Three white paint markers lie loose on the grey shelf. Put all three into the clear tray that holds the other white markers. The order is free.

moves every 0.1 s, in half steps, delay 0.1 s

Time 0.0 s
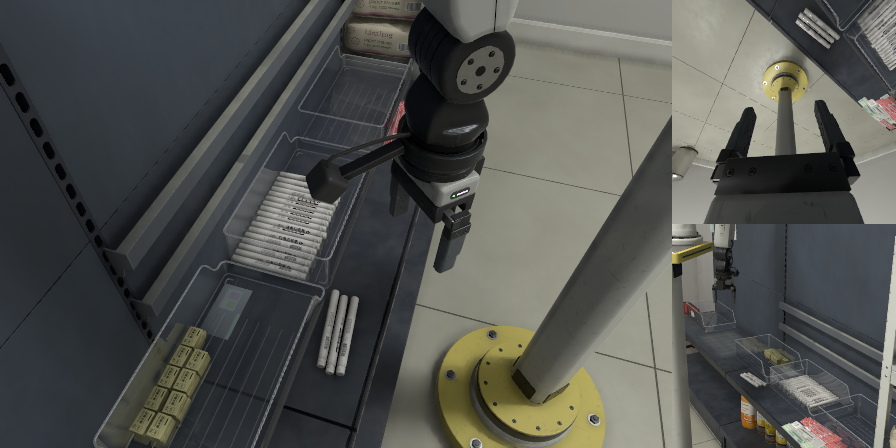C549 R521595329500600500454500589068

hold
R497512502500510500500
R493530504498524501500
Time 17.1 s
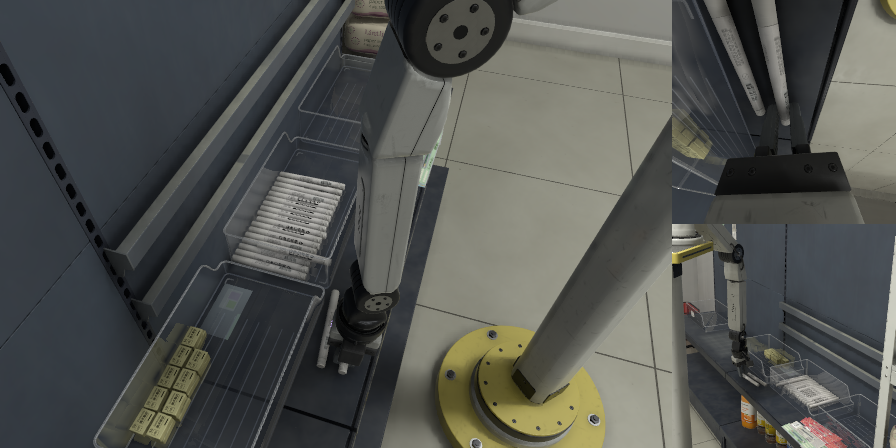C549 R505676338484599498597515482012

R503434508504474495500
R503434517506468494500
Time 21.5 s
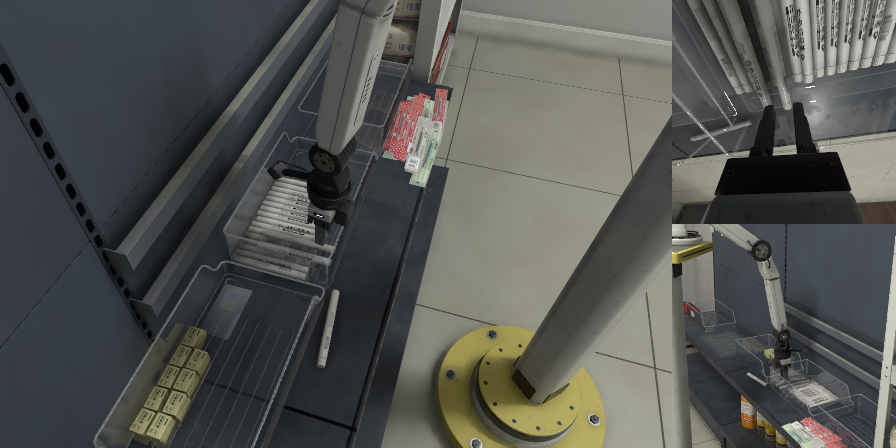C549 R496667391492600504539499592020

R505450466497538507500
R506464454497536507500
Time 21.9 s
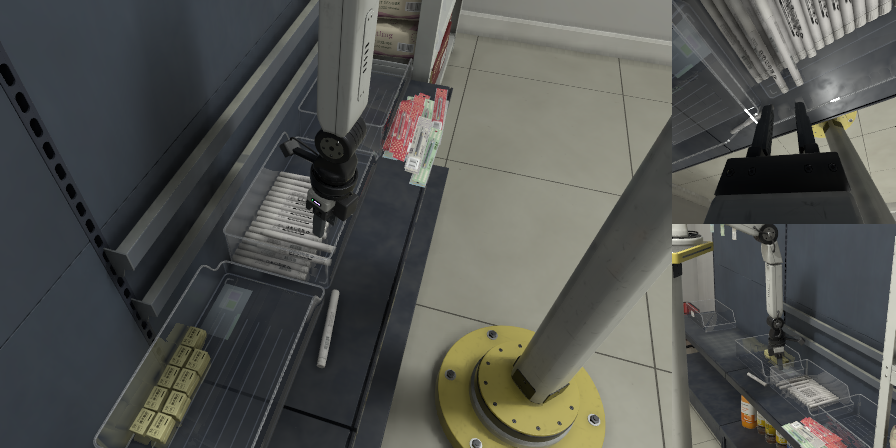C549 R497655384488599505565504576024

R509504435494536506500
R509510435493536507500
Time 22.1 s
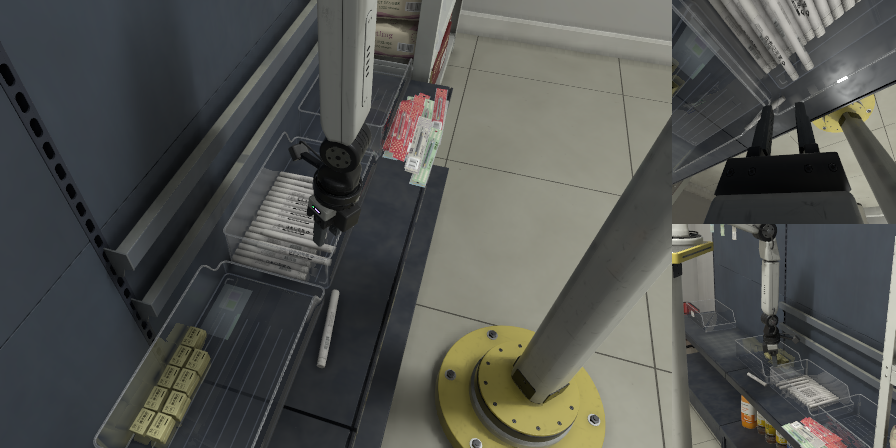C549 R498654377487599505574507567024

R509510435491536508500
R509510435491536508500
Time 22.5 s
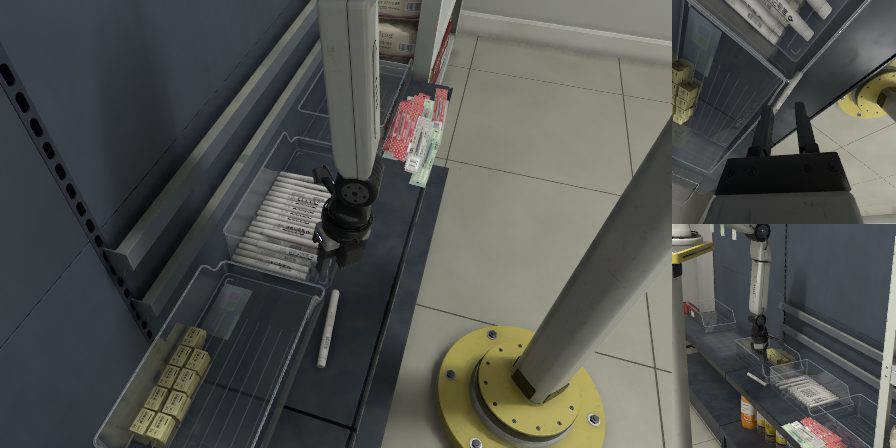C549 R499656363482598504589514544024

R508512438488536507500
R505516440487536506500
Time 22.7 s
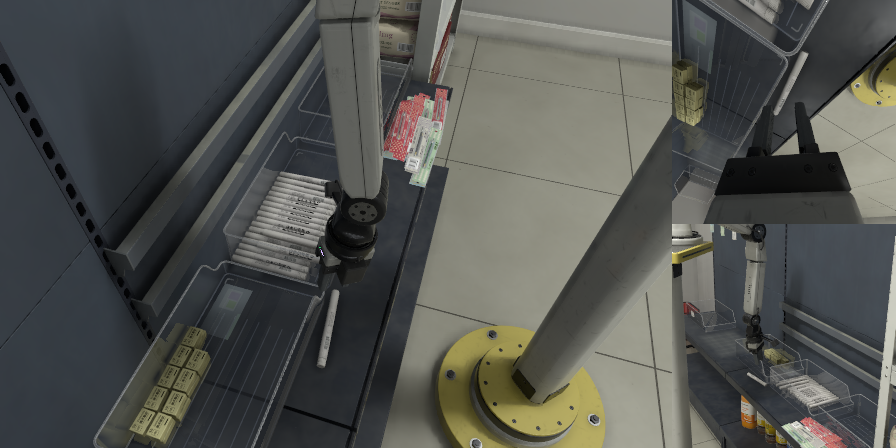C549 R500657356480598503593518531024

R500522443487536506500
R494534449487536506500
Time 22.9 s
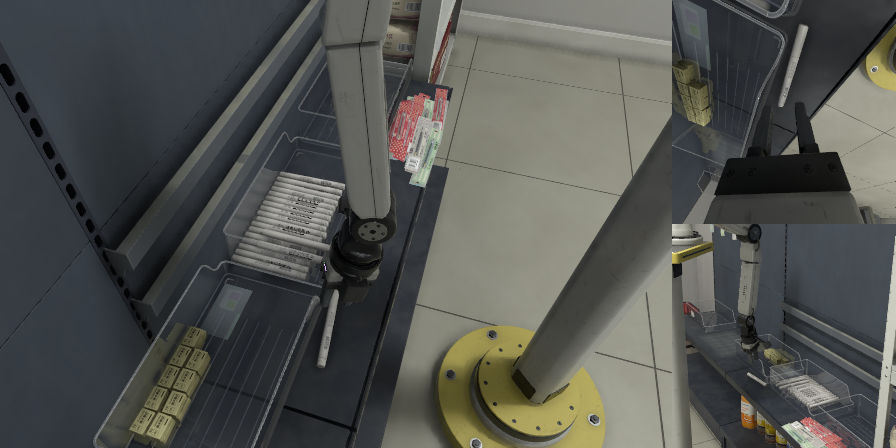C549 R501659350478598501596521517024

R490544461486534504500
R486546478488532503500
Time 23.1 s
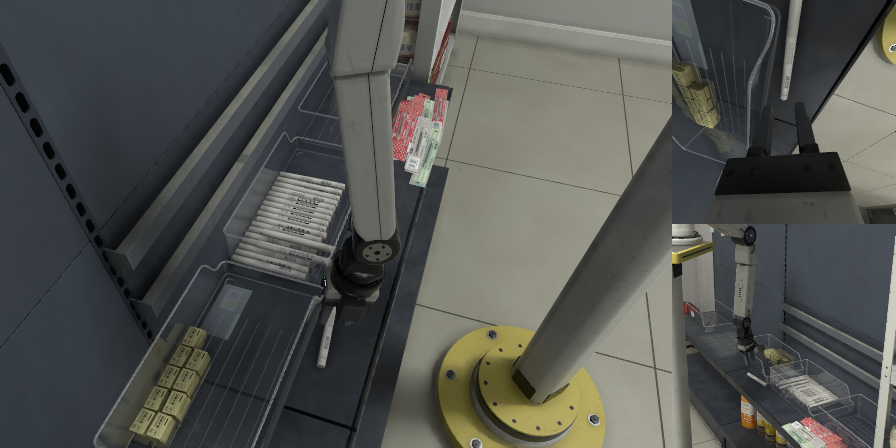C549 R500662344476597499597524503024

R485542491492526503500
R489524497497514502500
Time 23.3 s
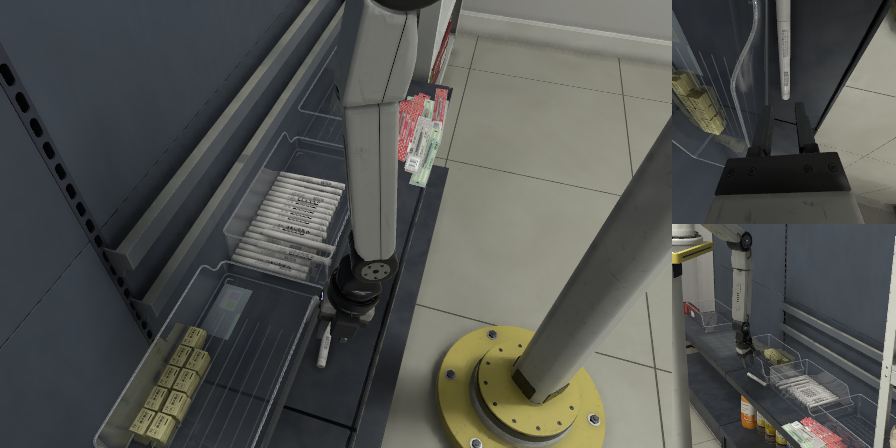C549 R499667341475597498596525490024

hold
hold
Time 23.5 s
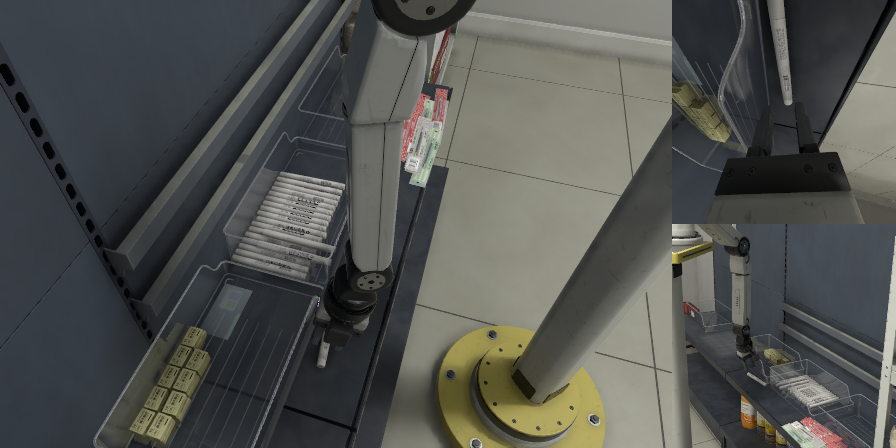C549 R498670341474597498595525484024

R498504501
R497520502
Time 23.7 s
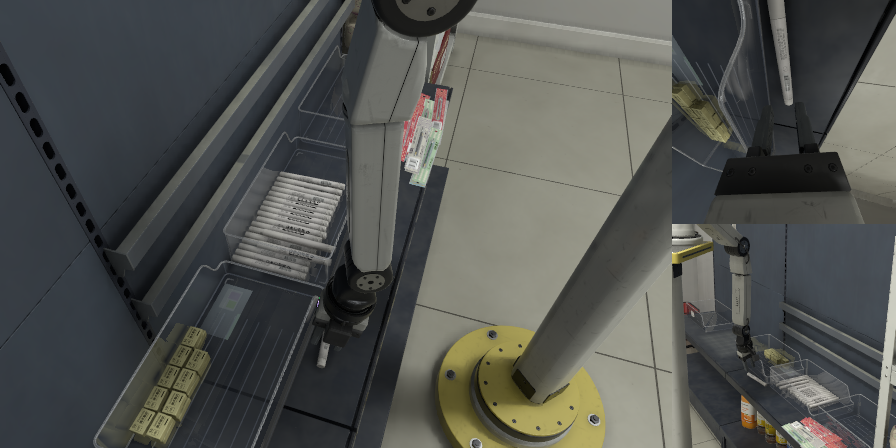C549 R498670341474597498595525484024

R496536500500502500500
R496538500
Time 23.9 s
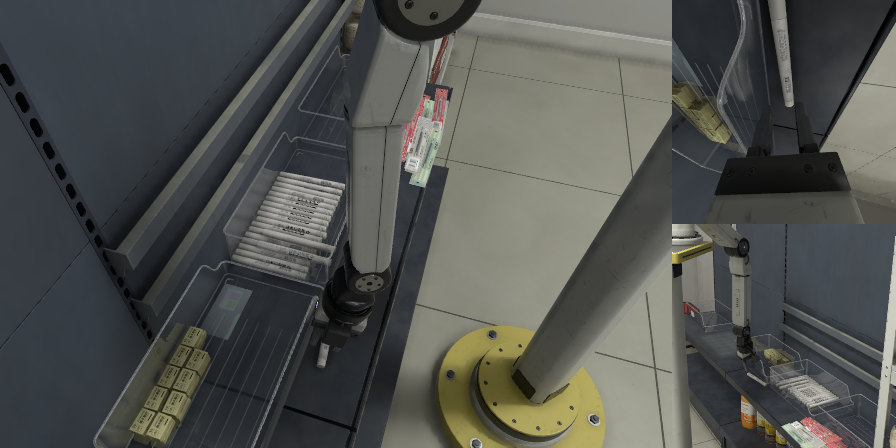C549 R497672341474597498595525484024

R497532499
R498518501
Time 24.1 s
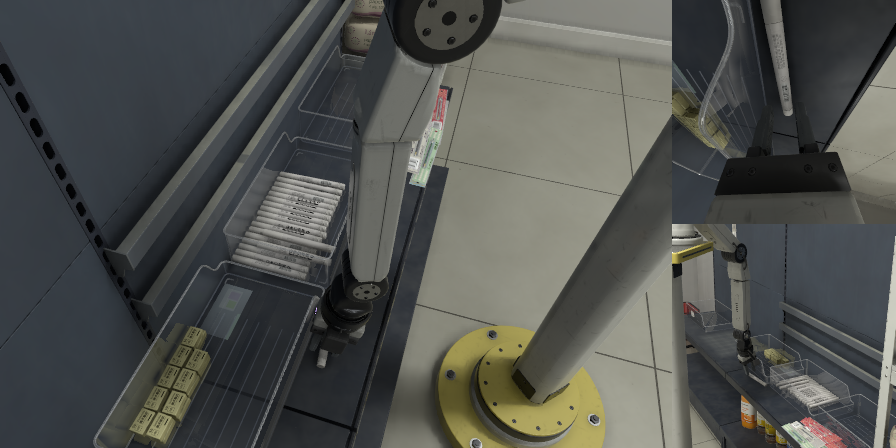C549 R497676341474597498595525483024

R500508500
hold
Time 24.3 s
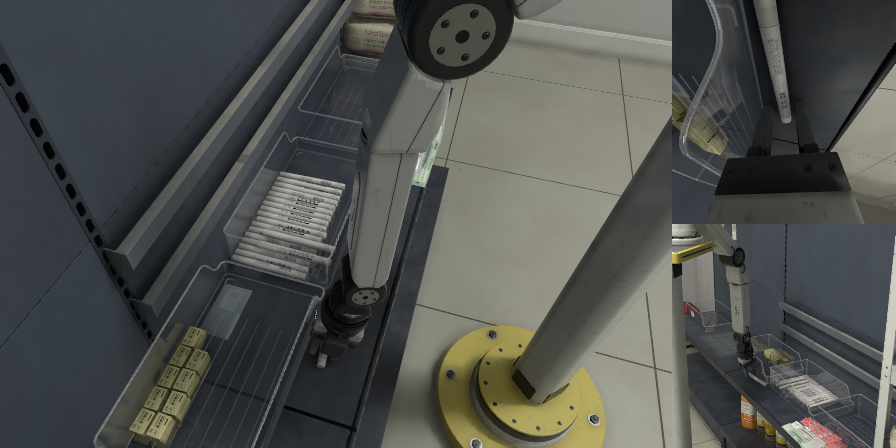C549 R497679341474597498595525483024

hold
R500500500500500500476
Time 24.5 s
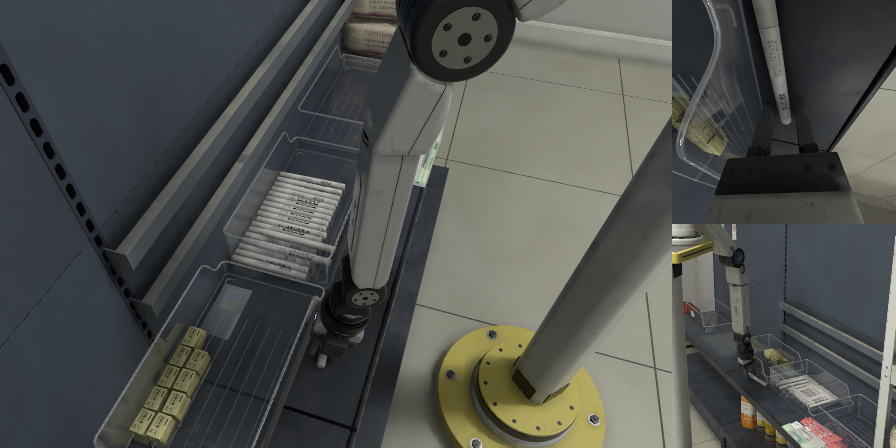C549 R497679341474597498595525483024

hold
hold
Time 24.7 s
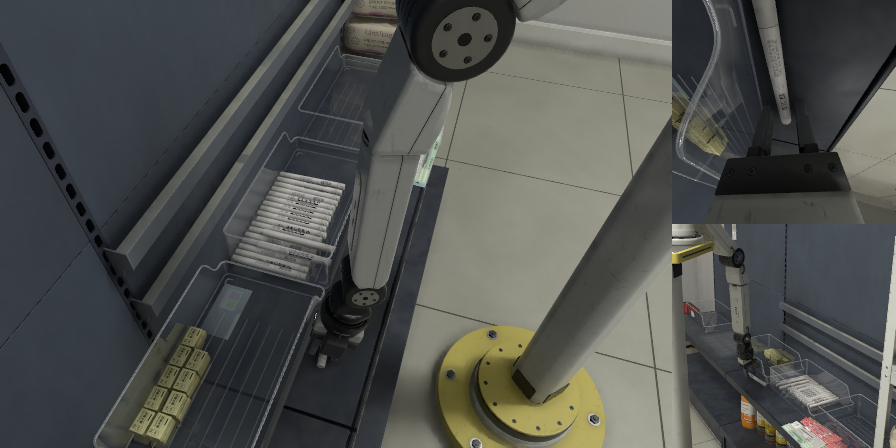C549 R497679341474597498595525483024

hold
R500496500
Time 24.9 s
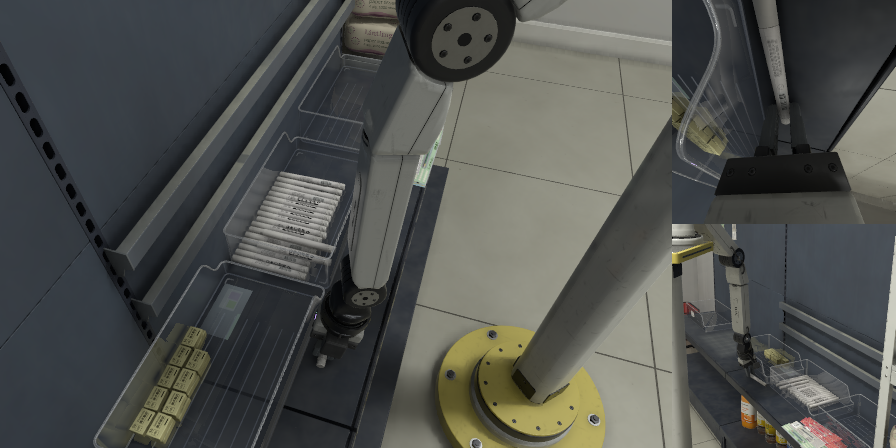C549 R497679341474597498595525483012

R500472500
R500446500500498500500
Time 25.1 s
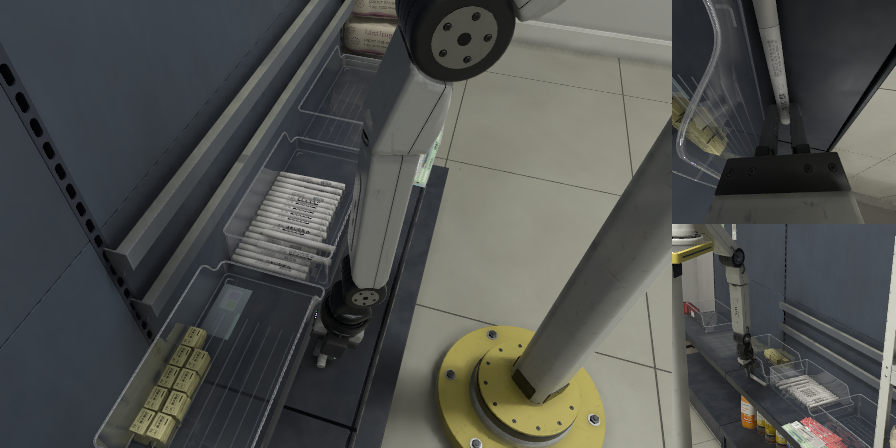C549 R497679341474597498595525483012

R500424500502490496500
R503414498505486492500
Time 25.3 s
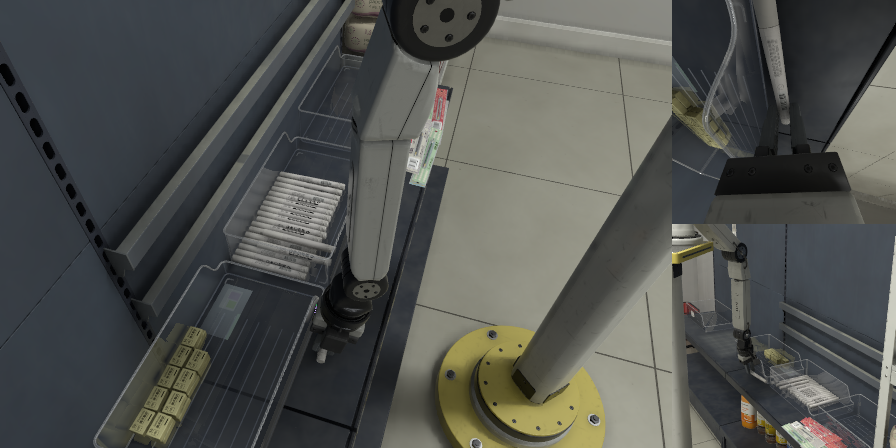C549 R497673341474597498595525484012

R506418499505486492500
R508432497503488493500
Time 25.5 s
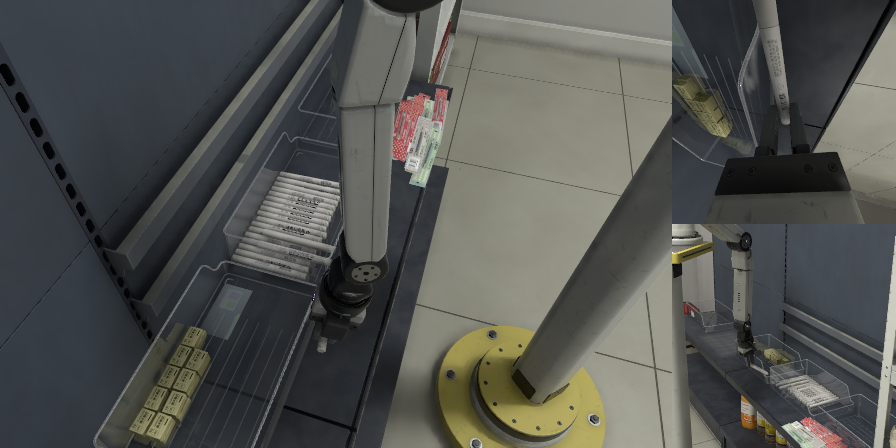C549 R497664341476597498597523489012

R506460499502492496500
hold
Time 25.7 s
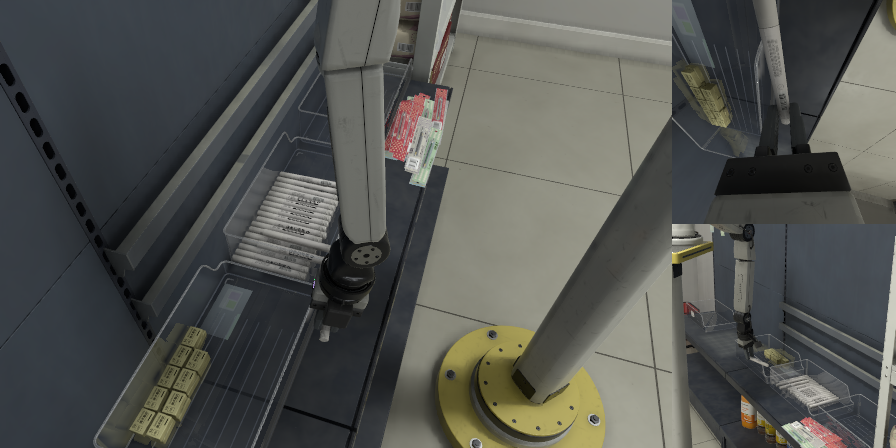C549 R498656341479598498598521494012

hold
hold
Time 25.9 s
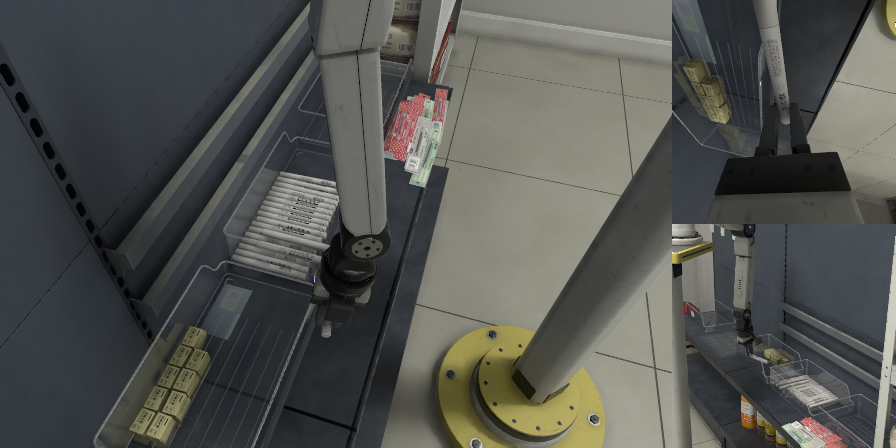C549 R498654341479598499598521495012

R499500524504486500500
R497500549508474497500
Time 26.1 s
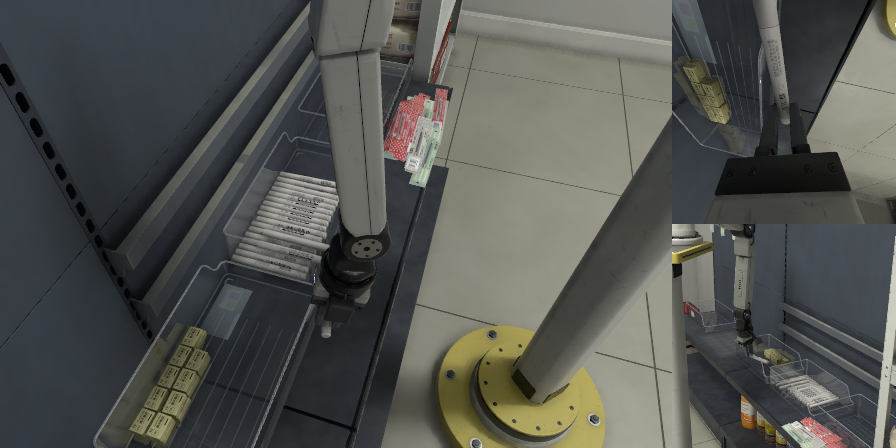C549 R498654341479598499598521495012

R496500561510468496500
R495500564511466495500
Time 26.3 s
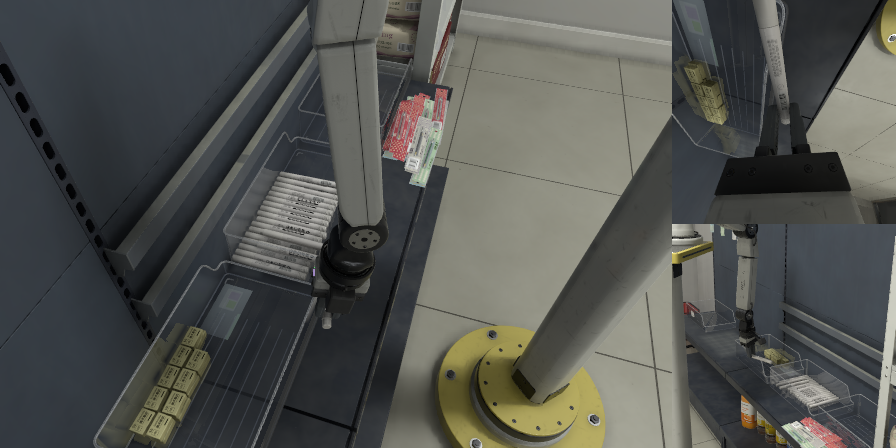C549 R498654346480598499598520505012

R497500563511464495500
R497500563511464495500
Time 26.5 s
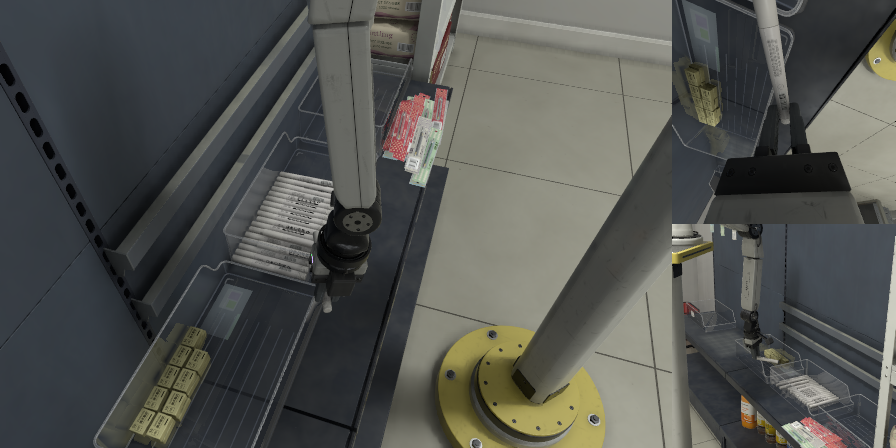C549 R497654353482598501597518518012

R497500563508464495500
R497500563508464495500
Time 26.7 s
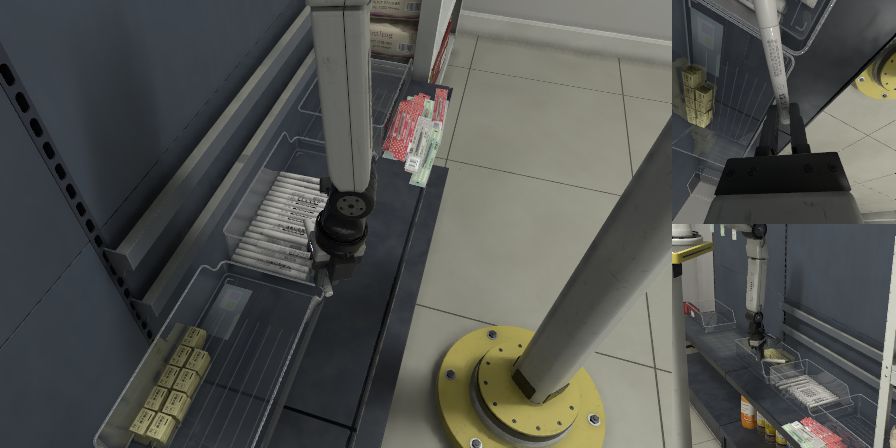C549 R497654360483599502593515532012

R497500563508464495500
R497500563508464495500
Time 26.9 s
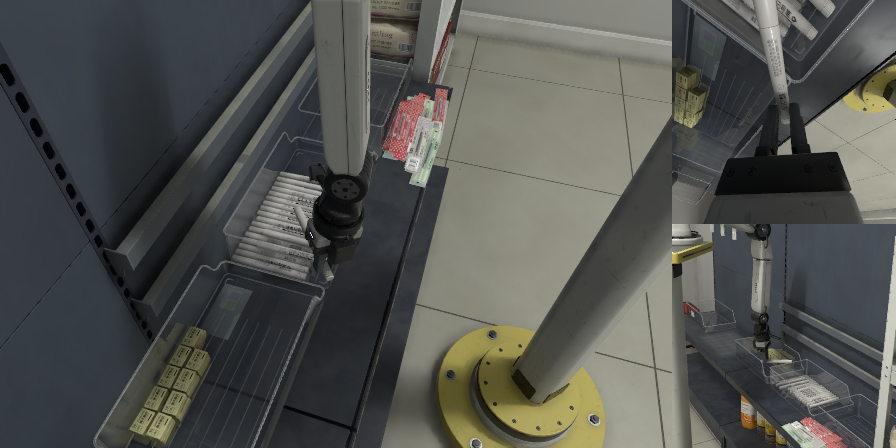C549 R497654366485599503589512545012

R497500563507464493500
R499500562506464494500
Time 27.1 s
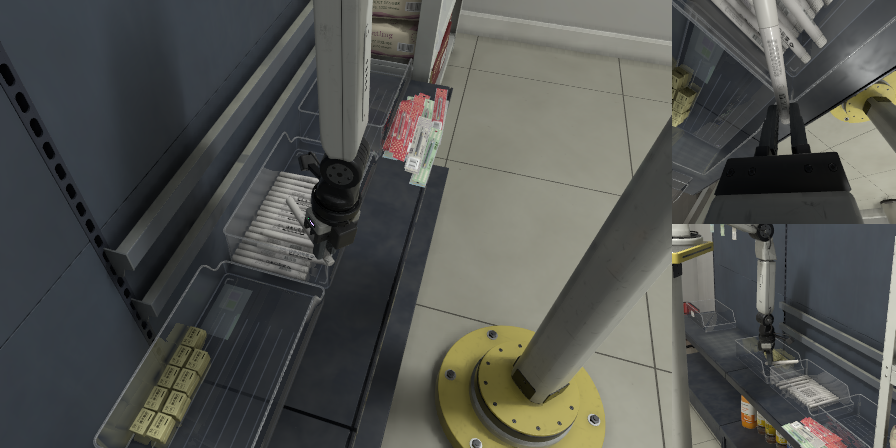C549 R496654373486599504582509557012

R497504563506462494500
R500508564506462494500
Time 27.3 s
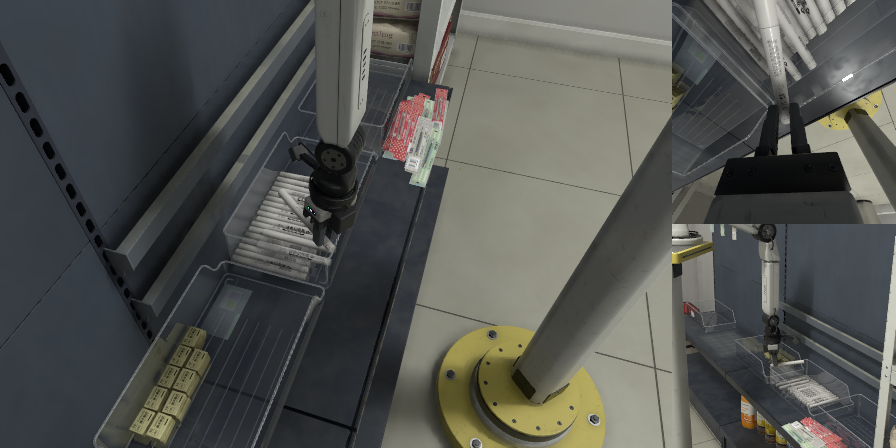C549 R496654378488599504576507565012

R499516562505464492500
R500524557503464493500
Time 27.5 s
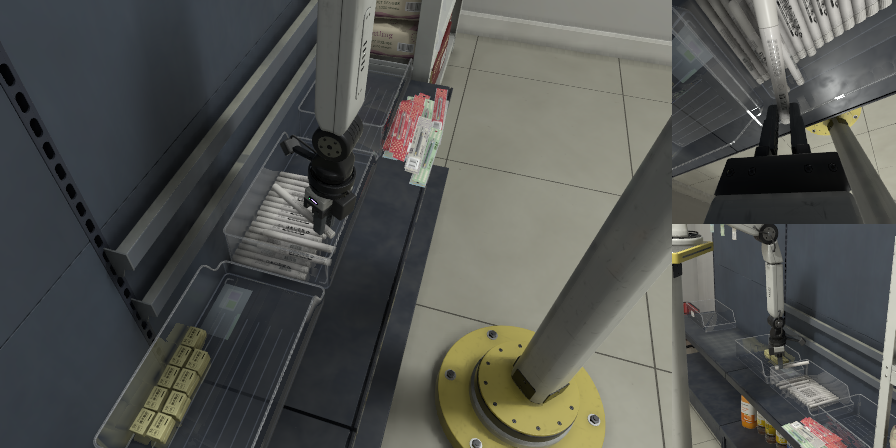C549 R496655387490599505563503577012

R504538547502462496500
R504548537502464496500
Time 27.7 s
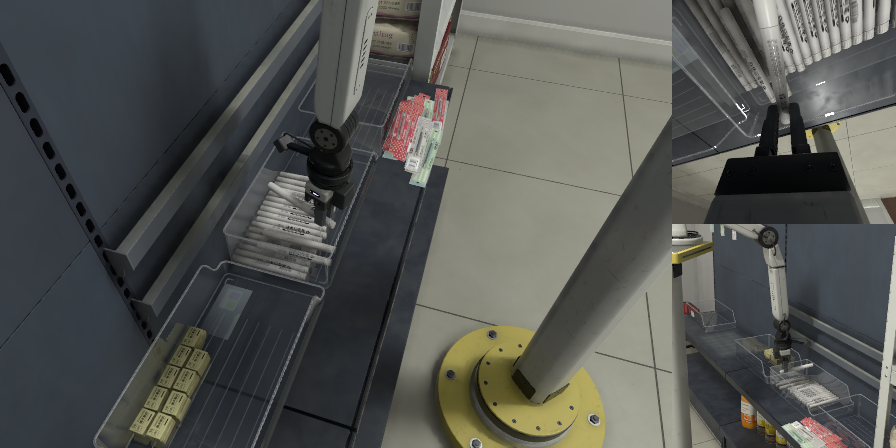C549 R496658393492600504553500585012

R506556520502470496500
R507558507501478497500
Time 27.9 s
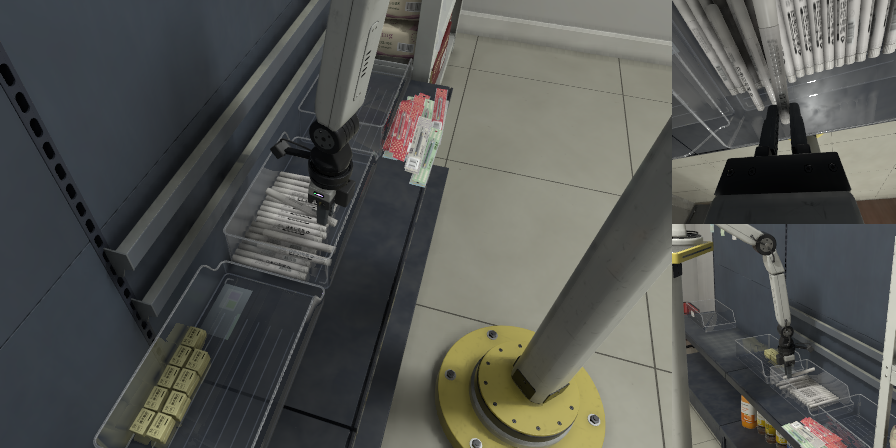C549 R497663397493600504541499591012

R506552499499488498500
R504540495500496500500
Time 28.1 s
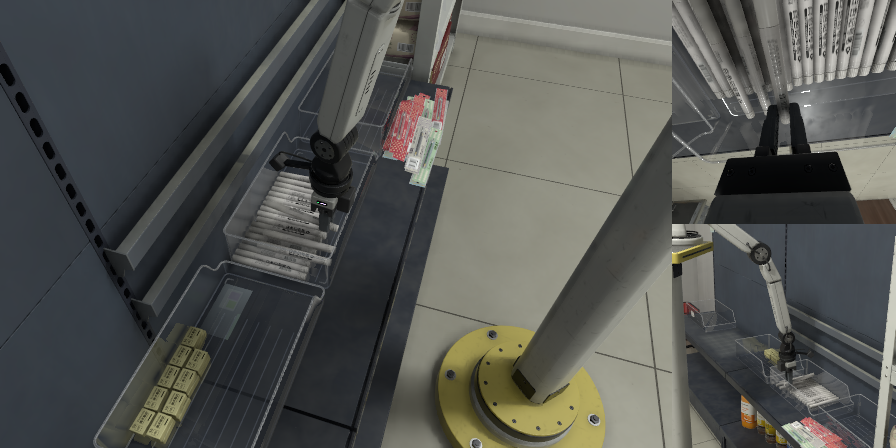C549 R497669398494600504533499595012

R502522496
hold
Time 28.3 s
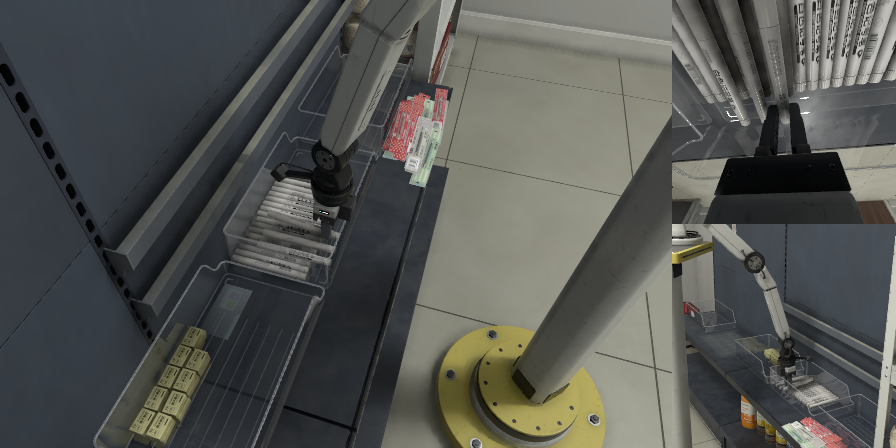C549 R498674398494600503531499595012

hold
hold
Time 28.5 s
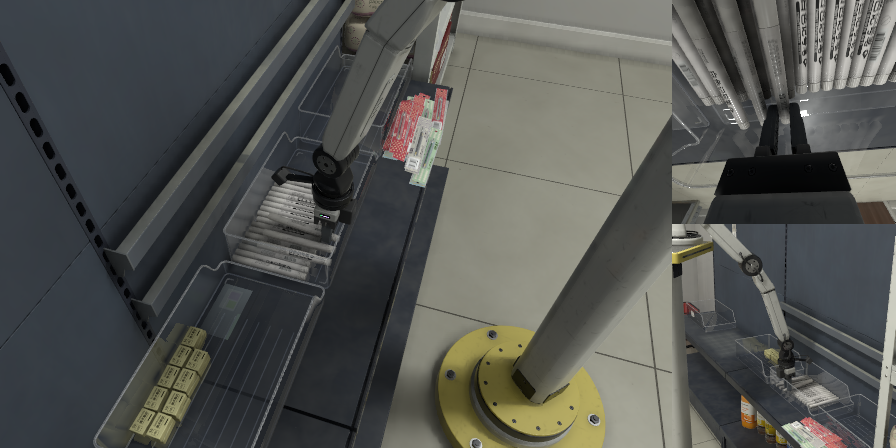C549 R498675397494600504531498595012

R502500499500500500510
R500500500500500500508
R500500500
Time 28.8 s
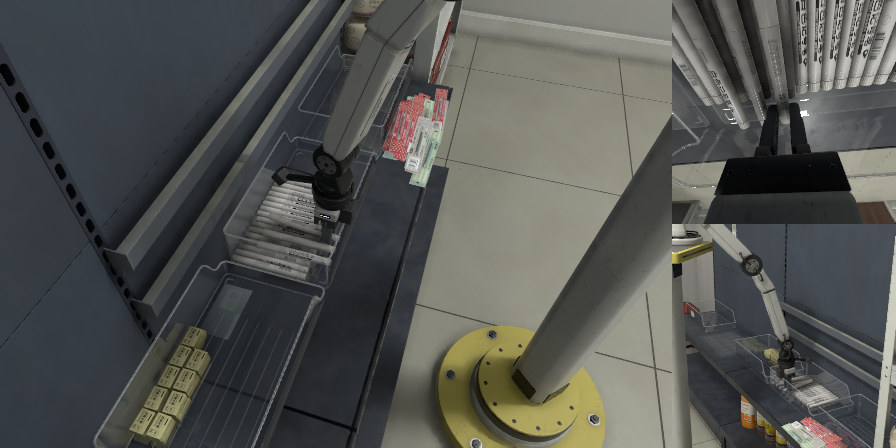C549 R498675397494600504531498595012

hold
R500490500
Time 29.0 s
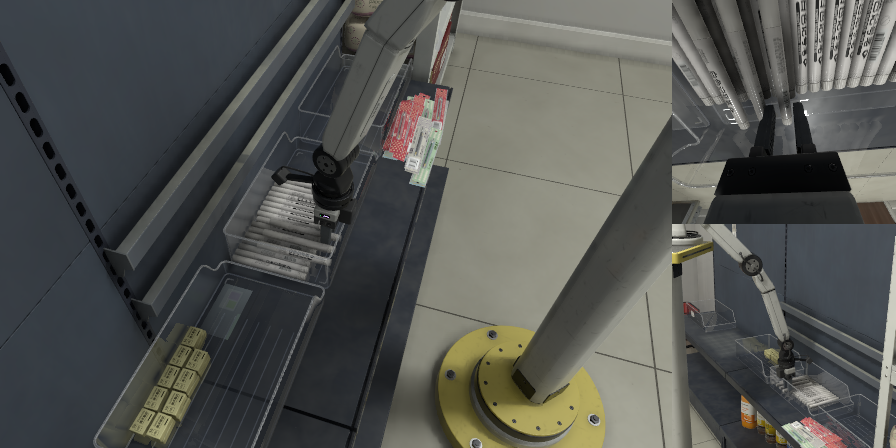C549 R498675397494600504531498595020

R500470500
R498450501
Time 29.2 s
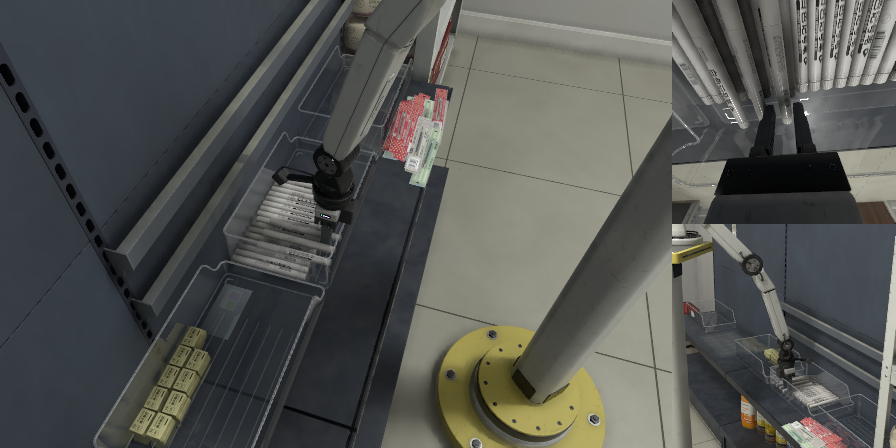C549 R498674397494600504531499595020

R500436500
R500426500500500500540
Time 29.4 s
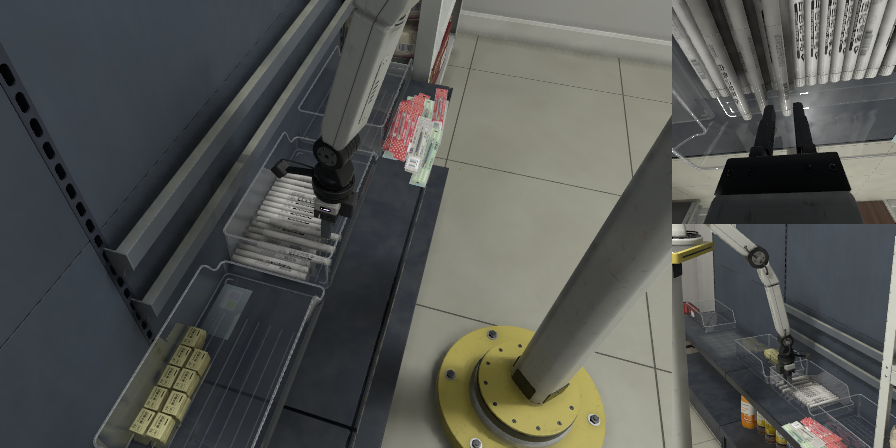C549 R498669397494600504531498595020

R505416497499500498540
R510410494498500497537
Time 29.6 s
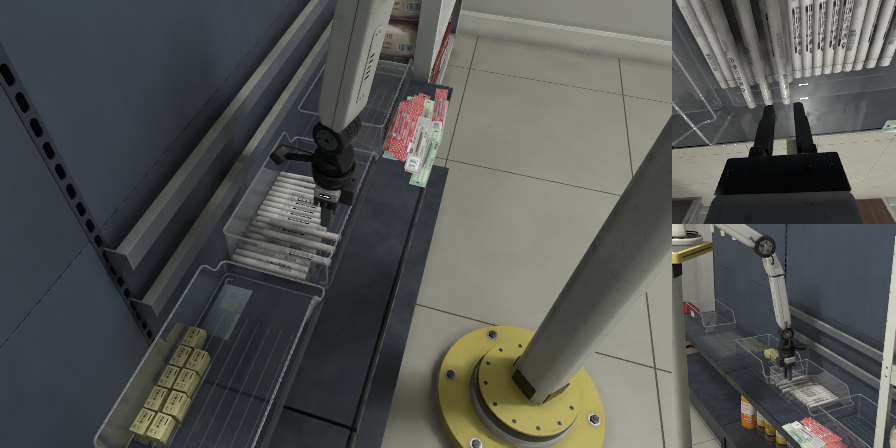C549 R498661397493600504531498595031

R522412486497500495500
R536420478496500493500
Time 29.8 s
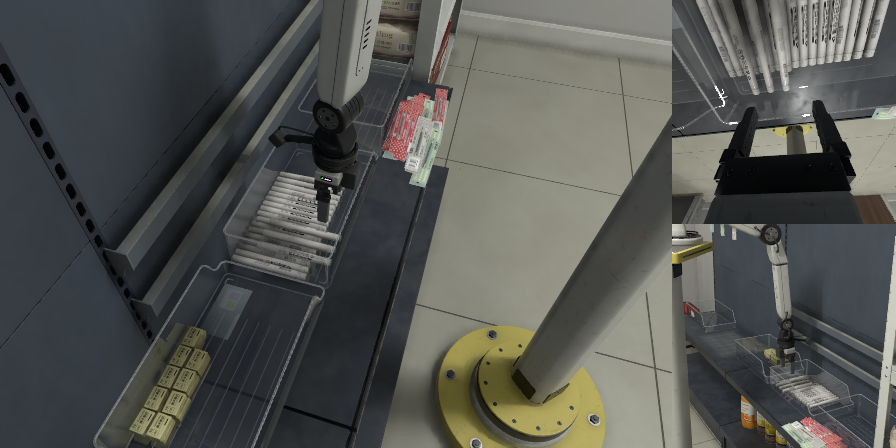C549 R499651397494600503531499595068

R544436472
R549452472497500495500
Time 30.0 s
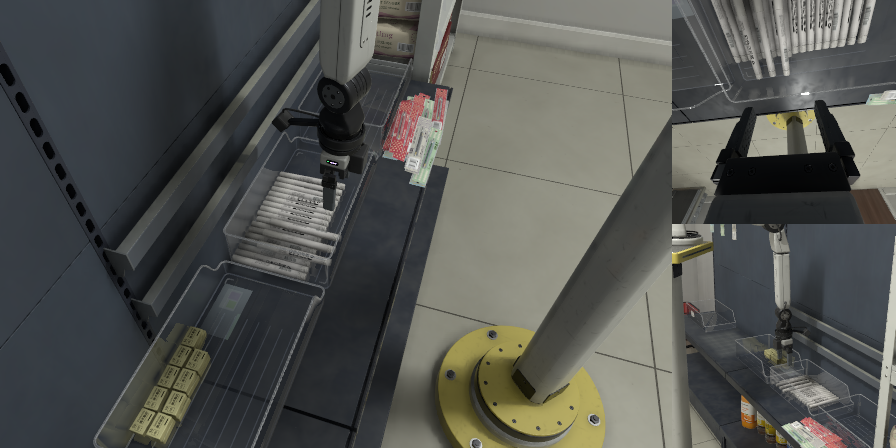C549 R501644395496600502531499595068

R545466474497500495500
R538474478
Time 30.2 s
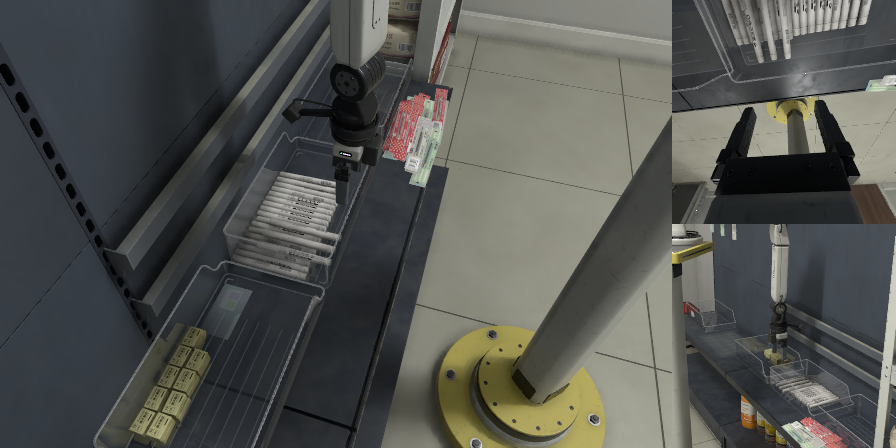C549 R506638392497600502531499595068

R525484484499500498500
hold
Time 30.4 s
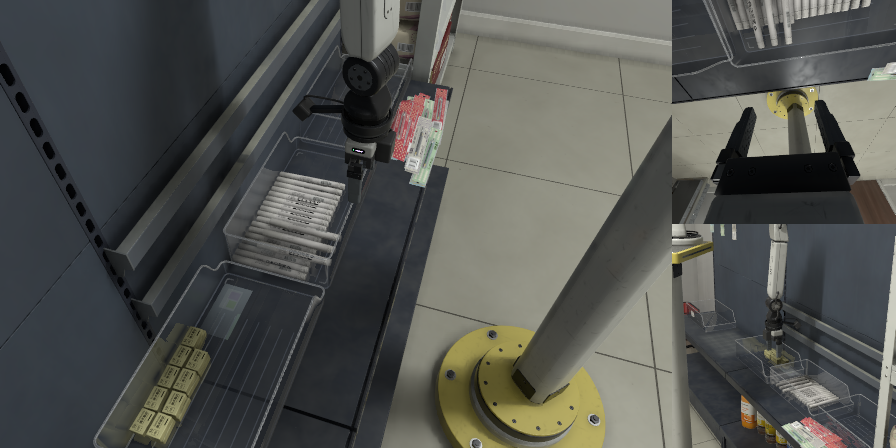C549 R512634389499600500531500595068

hold
hold
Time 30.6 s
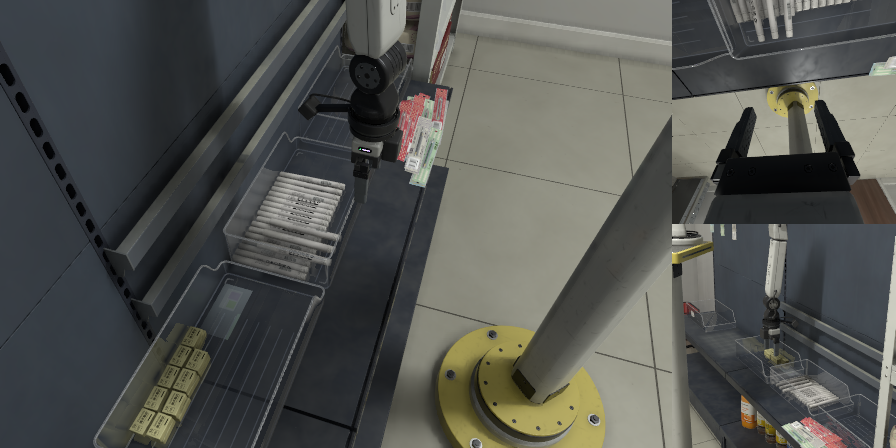C549 R513633388499600500531500595068

hold
hold
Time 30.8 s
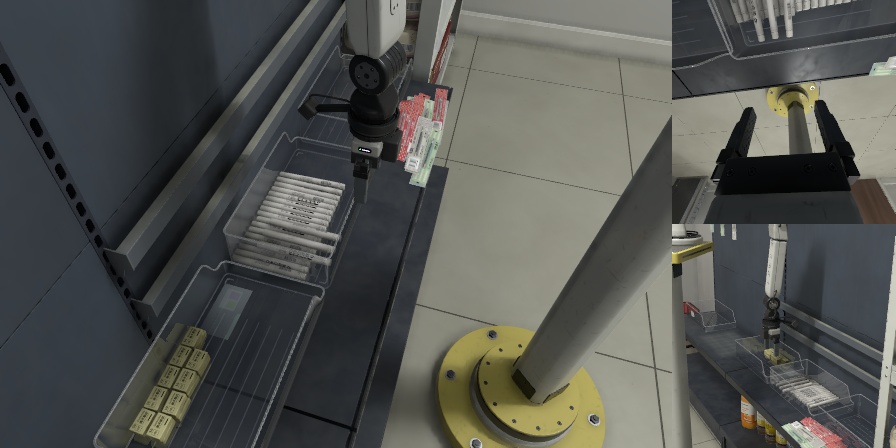C549 R513633388499600500531500595068

hold
hold
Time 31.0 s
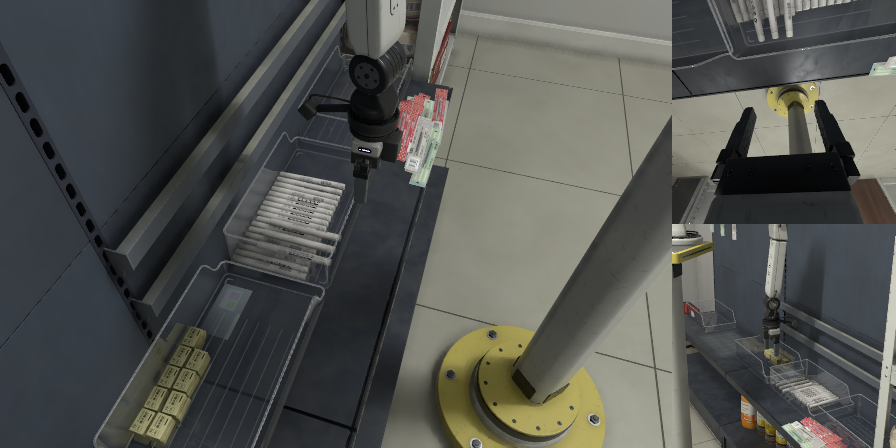C549 R513633388500600500531500595068

hold
hold
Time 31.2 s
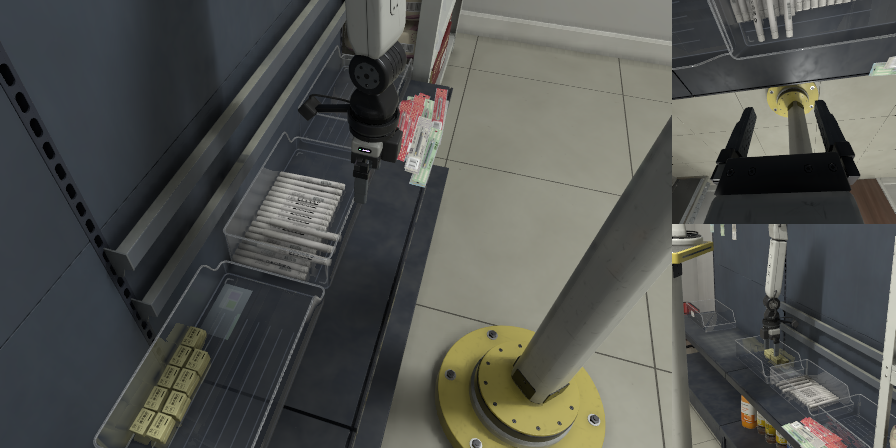C549 R513633388500600500531500595068

done
